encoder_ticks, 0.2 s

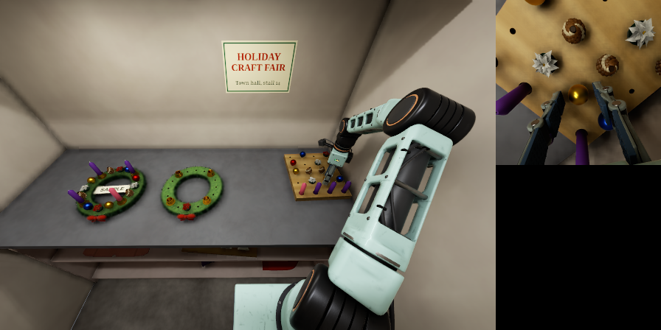R joints 38 55 21 80 -22 50 -72, 563 -248 63, 0 0 -100, 88 -47 0, 49. Torso joints 389. Base. Camera 1 135 727, 70 0 -72, -1 -100 0
2481,2671,2286,2954,1795,2615,1224,49,389,0,0,2048

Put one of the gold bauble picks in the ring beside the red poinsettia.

2480,2677,2283,2956,1792,2605,1226,49,389,0,0,2048
